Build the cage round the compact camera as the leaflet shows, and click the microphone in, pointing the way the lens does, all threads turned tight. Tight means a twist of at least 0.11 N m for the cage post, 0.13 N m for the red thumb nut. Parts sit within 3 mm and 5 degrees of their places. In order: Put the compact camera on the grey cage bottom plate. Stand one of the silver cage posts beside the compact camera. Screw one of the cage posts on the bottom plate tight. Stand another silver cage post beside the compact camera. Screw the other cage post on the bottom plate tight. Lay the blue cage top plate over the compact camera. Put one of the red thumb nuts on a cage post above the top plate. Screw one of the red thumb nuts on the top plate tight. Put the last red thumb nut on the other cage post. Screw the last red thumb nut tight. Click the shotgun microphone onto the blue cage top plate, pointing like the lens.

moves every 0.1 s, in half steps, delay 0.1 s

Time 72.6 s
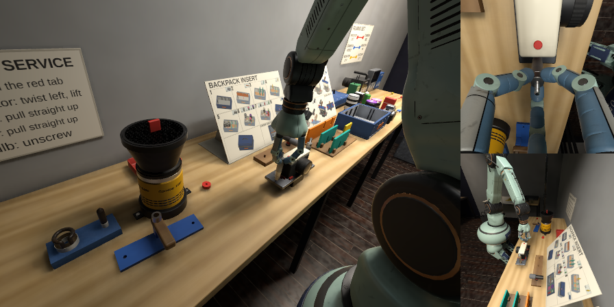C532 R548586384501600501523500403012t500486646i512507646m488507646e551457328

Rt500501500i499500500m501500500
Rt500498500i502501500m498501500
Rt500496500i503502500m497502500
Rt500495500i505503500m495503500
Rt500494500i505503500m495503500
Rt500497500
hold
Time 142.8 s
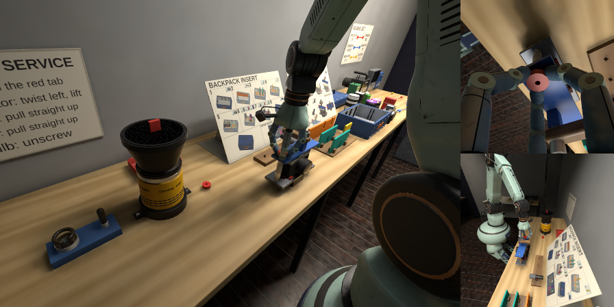C532 R548581384499600500549500587020t500482646i517509645m485509646e552456324

R498496501500612500500
R498496501500612500500
R498496501501612502500
R500496503501612502500
R501496502500612500500
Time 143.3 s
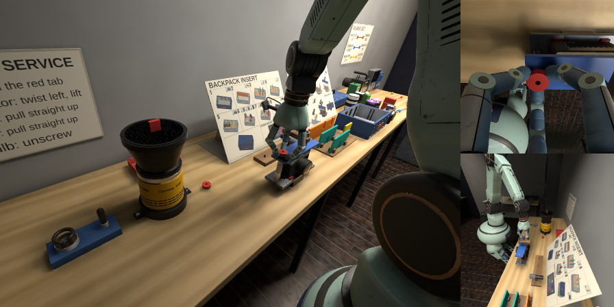C532 R547581384499600501600501502020t500482646i517510645m485509646e552456324

R501496502500612500500
R500496500500612500500
R500496500500612500500
R500496500500612500500
R500496500500588500500
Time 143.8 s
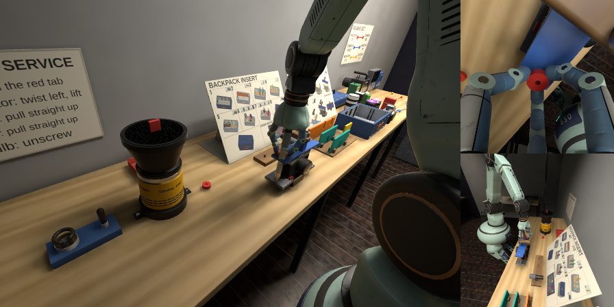C532 R547581385500600501552501415020t500482646i517510645m485509646e552456324

R500496500500544500500
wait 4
R500494500
R500492500
hold
hold
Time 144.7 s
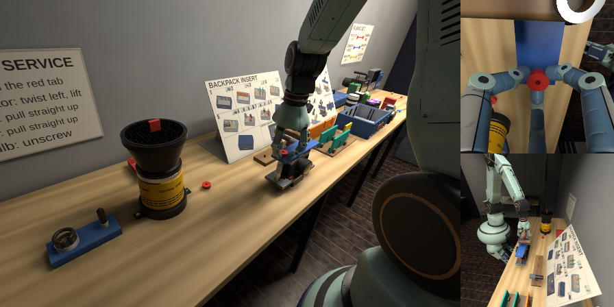C532 R547581385501600501525501403021t500482646i517510645m485509646e552456324

Rt500514493i483490491m517489490
Rt500499500i499500500m501500500
Rt500498500i502501500m498501500
Rt500496500i503502500m497501500
R502498499t500496500i503502499m497501499
hold
Rt500498500i501500500m498501500
